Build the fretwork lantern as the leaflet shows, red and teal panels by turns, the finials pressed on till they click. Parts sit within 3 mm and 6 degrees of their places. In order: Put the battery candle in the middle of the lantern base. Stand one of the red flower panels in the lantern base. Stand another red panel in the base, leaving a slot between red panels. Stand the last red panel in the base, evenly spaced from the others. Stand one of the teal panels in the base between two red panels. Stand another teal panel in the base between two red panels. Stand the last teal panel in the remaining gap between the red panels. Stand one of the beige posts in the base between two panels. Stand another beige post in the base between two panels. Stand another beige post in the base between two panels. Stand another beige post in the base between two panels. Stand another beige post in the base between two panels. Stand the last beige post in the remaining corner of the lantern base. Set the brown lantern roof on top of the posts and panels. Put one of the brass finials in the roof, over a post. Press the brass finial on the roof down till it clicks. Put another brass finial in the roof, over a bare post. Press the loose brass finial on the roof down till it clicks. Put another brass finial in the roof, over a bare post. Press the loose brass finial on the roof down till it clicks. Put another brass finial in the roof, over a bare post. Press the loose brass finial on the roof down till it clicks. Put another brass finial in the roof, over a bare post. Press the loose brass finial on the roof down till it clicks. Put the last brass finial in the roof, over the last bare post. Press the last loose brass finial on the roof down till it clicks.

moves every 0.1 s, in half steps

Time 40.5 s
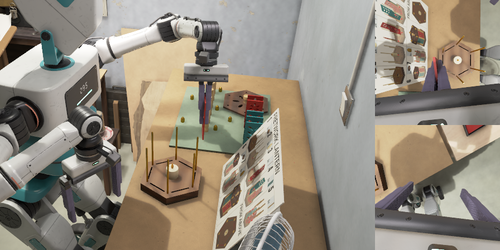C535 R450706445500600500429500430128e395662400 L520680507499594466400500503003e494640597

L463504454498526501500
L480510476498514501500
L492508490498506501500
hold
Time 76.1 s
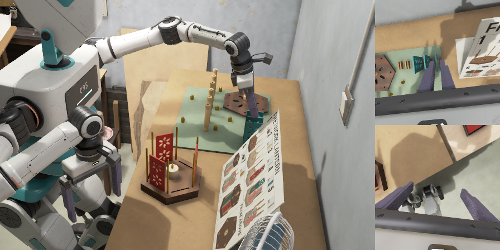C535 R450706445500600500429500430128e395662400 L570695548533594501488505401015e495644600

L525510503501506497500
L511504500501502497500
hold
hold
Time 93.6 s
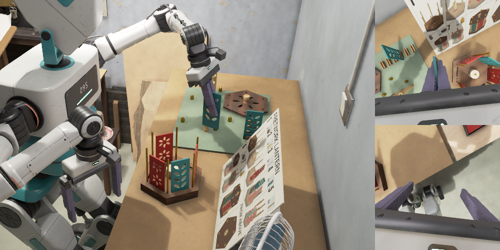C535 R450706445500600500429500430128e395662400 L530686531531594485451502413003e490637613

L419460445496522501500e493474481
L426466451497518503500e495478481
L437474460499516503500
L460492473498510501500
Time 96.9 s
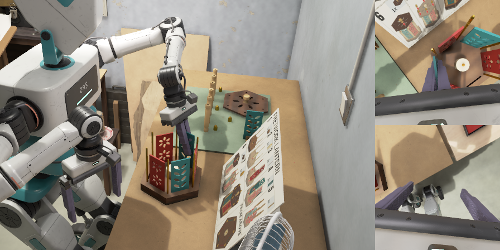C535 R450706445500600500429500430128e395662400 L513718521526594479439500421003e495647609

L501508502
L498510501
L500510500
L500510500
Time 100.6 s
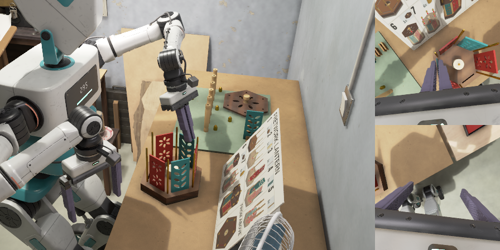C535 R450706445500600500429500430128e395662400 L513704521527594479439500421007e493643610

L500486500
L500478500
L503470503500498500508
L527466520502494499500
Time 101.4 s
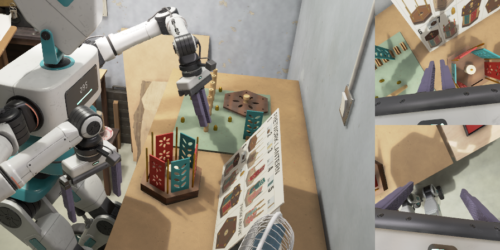C535 R450706445500600500429500430128e395662400 L528694531529594484449501414015e491640615

L583502567504480499500e495504519
L583502567503480497500
L584498564503480497500
L584500564504480499500
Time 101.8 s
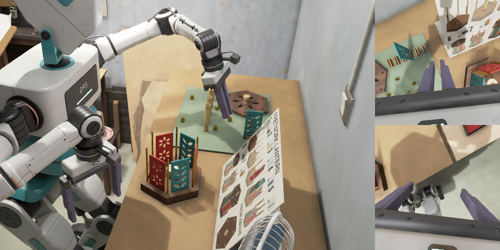C535 R450706445500600500429500430128e395662400 L547694545532594490462503407015e491642618

L583500565502480499500
L583500565503480497500
L582500563503480497500e506502483
L575502555503482497500e507500478
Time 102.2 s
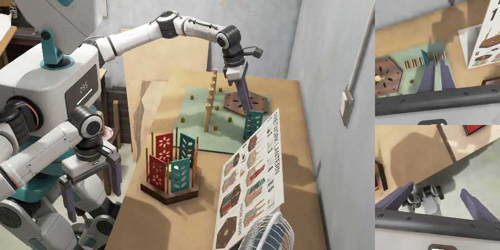C535 R450706445500600500429500430128e395662400 L565695559533594497477505403015e492644615

L564502549501484497500
L543508533502490499500
L524510519502494499500
L511508506
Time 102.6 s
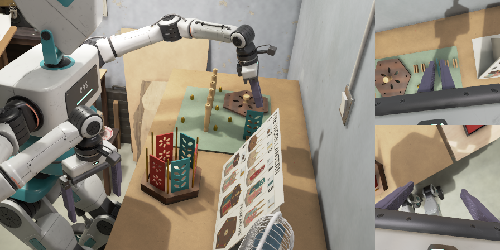C535 R450706445500600500429500430128e395662400 L575696566533594500485506401015e494645611

hold
hold
hold
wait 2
L499498498
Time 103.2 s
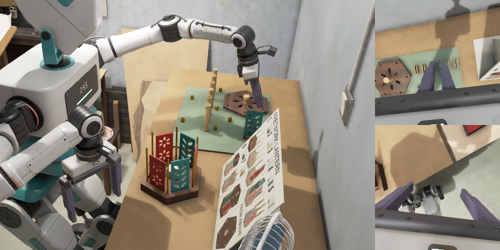C535 R450706445500600500429500430128e395662400 L576697567534594501485506401015e494645611

hold
hold
hold
L500512500499500498500
L499524503
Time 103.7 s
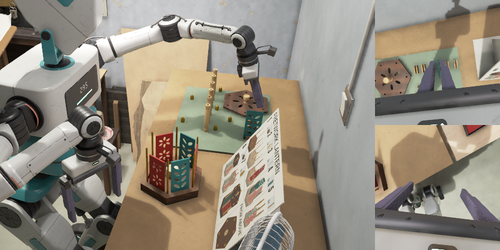C535 R450706445500600500429500430128e395662400 L576697566534594501485506401015e494646612

L500542504
L501558504
L501574504
L500580504e501528515
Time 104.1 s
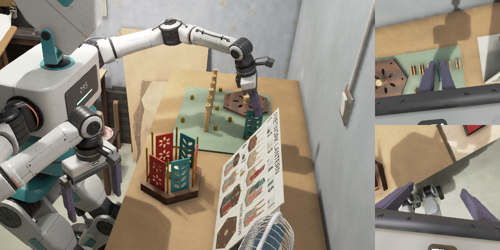C535 R450706445500600500429500430128e395662400 L576709567535594500485506401015e494651614

L501574504e500524511
L501560504
L501542502
L501524502
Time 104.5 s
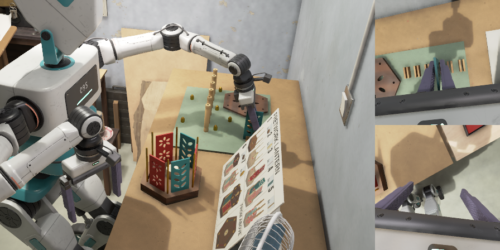C535 R450706445500600500429500430128e395662400 L576723568535594500485506401015e495656616

L498510501
L500502500
hold
L500500500500500500485
hold
L500500500
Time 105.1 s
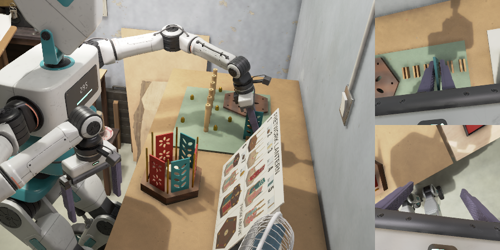C535 R450706445500600500429500430128e395662400 L576724568535594500485506401015e495657616

hold
hold
hold
hold
hold
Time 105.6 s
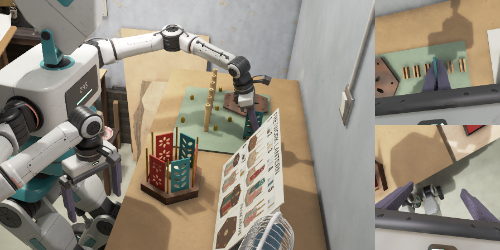C535 R450706445500600500429500430128e395662400 L576724568535594500485506401003e495657616

L500476500
L497452497499502498500
L473438480500512500500
L448438464500524500500
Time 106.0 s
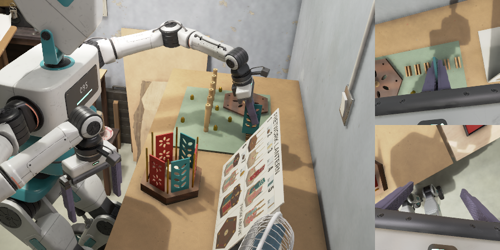C535 R450706445500600500429500430128e395662400 L572714565535593498479506402003e494654618

L430442452500534500500e481468529
L420450443499540503500e482472526
L415456440499540503500e486480520
L415458440499540503500e487482516
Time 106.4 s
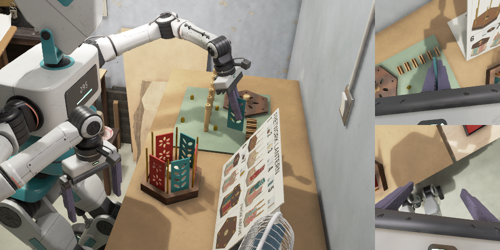C535 R450706445500600500429500430128e395662400 L554703554534593487452505412003e490648624

L413458439499542503500e490484508
L413456439500542504500e493482503
L413456439499542503500
L413458439499542503500
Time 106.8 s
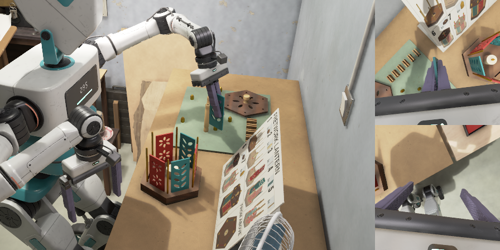C535 R450706445500600500429500430128e395662400 L535693541527594477427505432003e488644625

L415456440499542503500
L413456441500542504500
L413458439500542504500e501476476
L411460440499542503500
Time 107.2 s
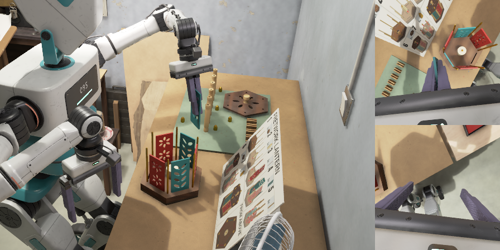C535 R450706445500600500429500430128e395662400 L516684529517594470409503458003e488640621

L411466440499542503500
L408476439499544503500
L406488438499544503500
L406498439499544503500e510490453
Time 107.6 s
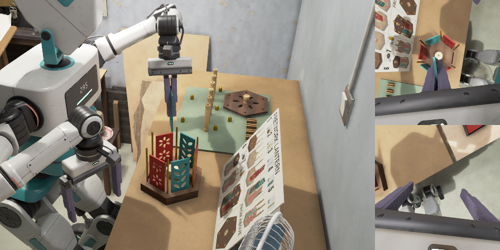C535 R450706445500600500429500430128e395662400 L495680516505594466401502489003e490637612

L415502445499540503500
L426504453499534503500
L449508468499524503500
L472510483501514502500
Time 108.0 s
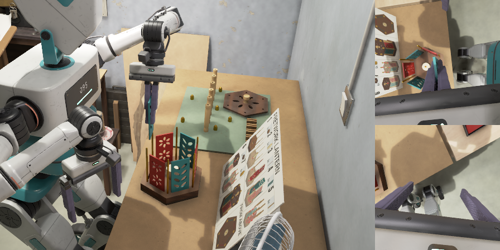C535 R450706445500600500429500430128e395662400 L482681508497594466401501511003e492636603

L489506494
hold
L500500500
hold
L502502499
L502512499
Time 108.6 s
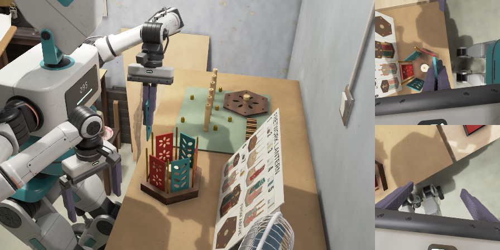C535 R450706445500600500429500430128e395662400 L480681507496594466401500513003e492636602

L502526499498500501500
L502554499
L503580501e511532511
L500596500e512536508
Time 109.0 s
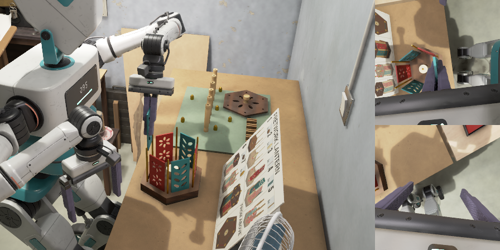C535 R450706445500600500429500430128e395662400 L481693507495594466401500513003e494641603

L500600500e513542506
L500596500e511542502
L500584500
L498558501
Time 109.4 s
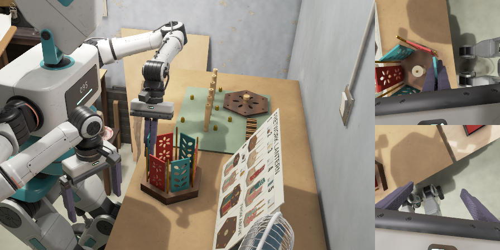C535 R450706445500600500429500430128e395662400 L480713507495594466401500513003e496650604

L500534500
L500516500
hold
hold
hold
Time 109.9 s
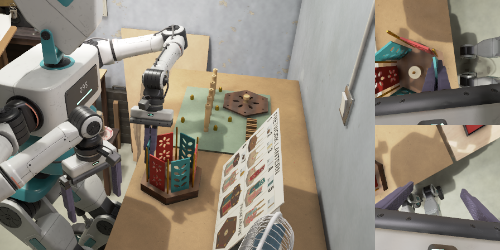C535 R450706445500600500429500430128e395662400 L480718507495594466401500513003e497653604

L501500502
hold
L501504502502502499500
L501508502
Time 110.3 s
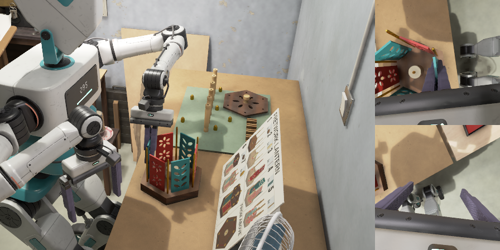C535 R450706445500600500429500430128e395662400 L480719507495594466401500514003e497653604

L498510501500500500500
L500510500
L501510502
L501512502
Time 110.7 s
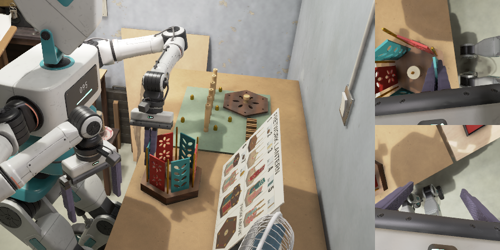C535 R450706445500600500429500430128e395662400 L480721507495594466401500514003e497654604

L501512502
L501512502
L501510502
L501510502
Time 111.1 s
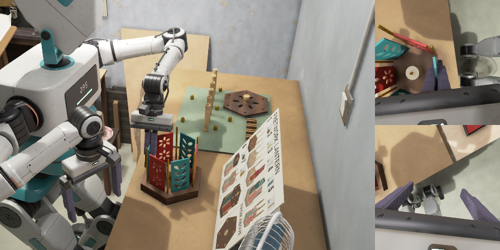C535 R450706445500600500429500430128e395662400 L480723507495594466401500514003e497655604

L501508502
L501508502
hold
hold
L500500500500500500500
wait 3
L500500500500500500512
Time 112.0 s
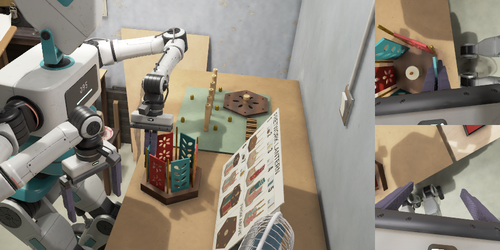C535 R450706445500600500429500430128e395662400 L480723507495594466401500514003e497655604

hold
hold
hold
L500494500
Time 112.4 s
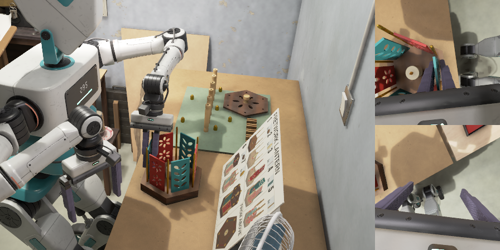C535 R450706445500600500429500430128e395662400 L480723507495594466401500514015e497655604

L500480500
L501462502
L501442502502500499500
L500438500
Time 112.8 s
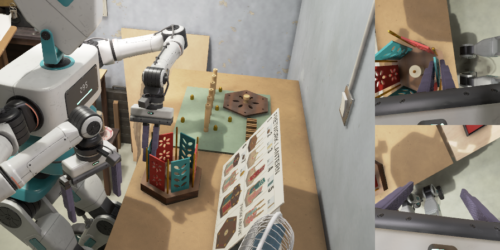C535 R450706445500600500429500430128e395662400 L480715508496594466401500513015e497652604

L499452498
L499472498500500500493
L500484500
L500490500
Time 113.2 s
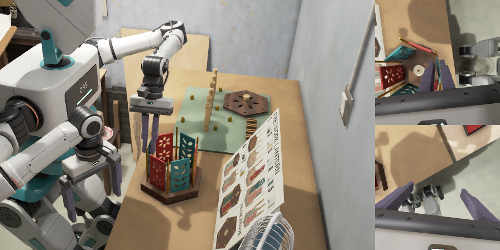C535 R450706445500600500429500430128e395662400 L480707507496594466401500513015e496649604

L500490500
L500492500
L500492500
L500490500
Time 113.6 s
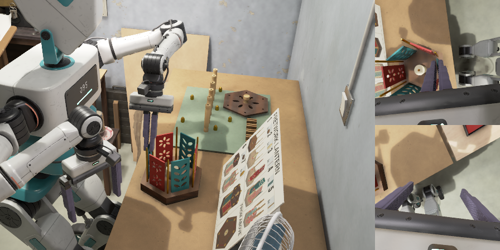C535 R450706445500600500429500430128e395662400 L480705507496594466401500513007e496648604

L500488500e496488501
L500488500
L500488500
L500484500
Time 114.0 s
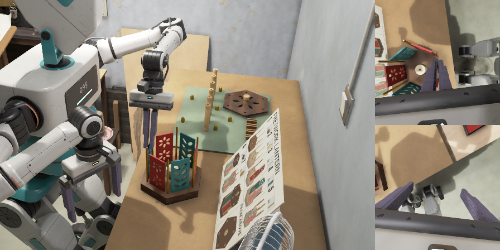C535 R450706445500600500429500430128e395662400 L480703507496594466401500513007e495646604

L500474500
L507468495504508499523
L521464488514528497500
L535468478524544495500
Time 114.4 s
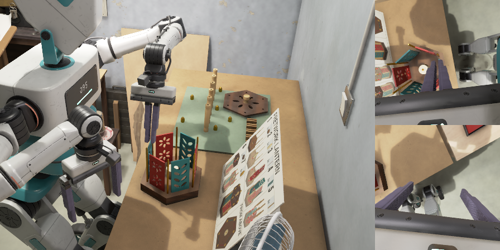C535 R450706445500600500429500430128e395662400 L482696506494595471403501523015e495643600

L541482474529552491500
L545492472529556487500
L549494473528558483500e482480402
L552496474524558480500e476480410
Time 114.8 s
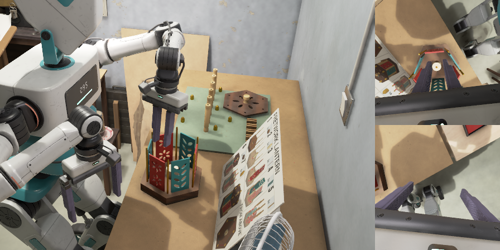C535 R450706445500600500429500430128e395662400 L492693500495600494420499560030e492640578

L553500471521558477500e474488420
L555508470520556475500e474494431
L549518473516550475500
L541526478511538479500
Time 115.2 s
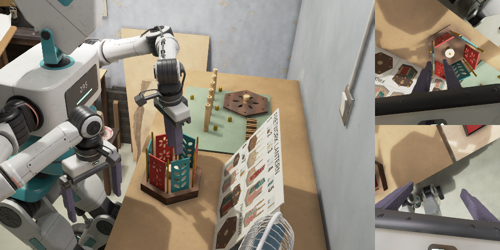C535 R450706445500600500429500430128e395661400 L502694493512599508452499587030e487638562

L527528486506524487500
L512520493502512493500
L506510498
L502504499
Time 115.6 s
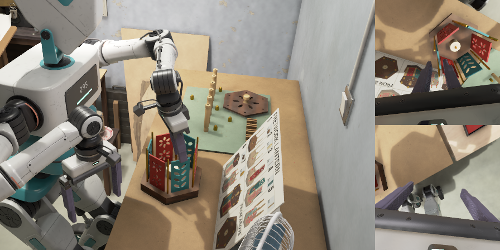C535 R450706445500600500429500430128e395661400 L506699492519598509462499593030e487640560

hold
hold
L500506500
L500516500
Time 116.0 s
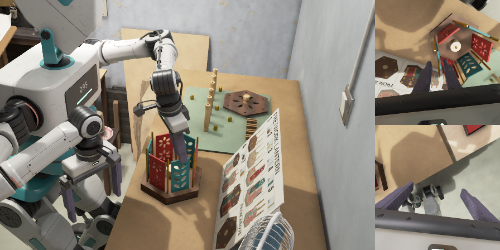C535 R450706445500600500429500430128e395661400 L506699491519598508462500592030e487640560

L500526500
L500530500
L500526500497500499500
L500520500
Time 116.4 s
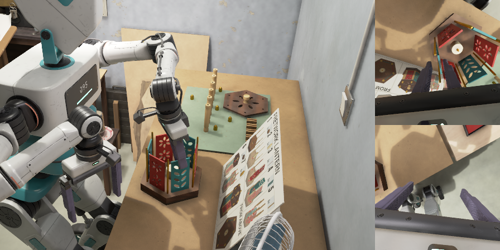C535 R450706445500600500429500430128e395661400 L506705491519598508462500592030e488643561

L500510500500500500500
hold
L500500500
L501500502500500500478
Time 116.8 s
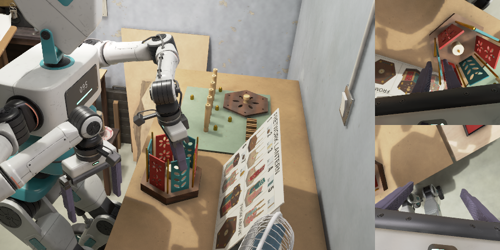C535 R450706445500600500429500430128e395661400 L506707491520598508462500592030e488644561

hold
hold
hold
hold
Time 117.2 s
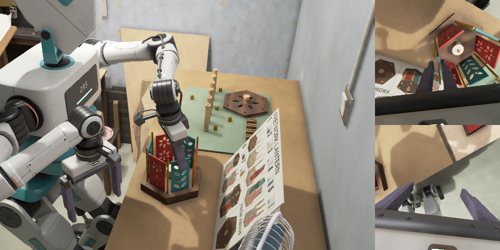C535 R450706445500600500429500430128e395661400 L506707491520598508462500592019e489644561

hold
hold
L500494500
L500488500
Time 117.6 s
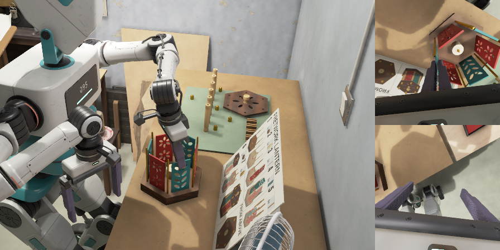C535 R450706445500600500429500430128e395661400 L506706492520598508462500592005e488644561

L499486498
L499486498
L500486500
L500486500
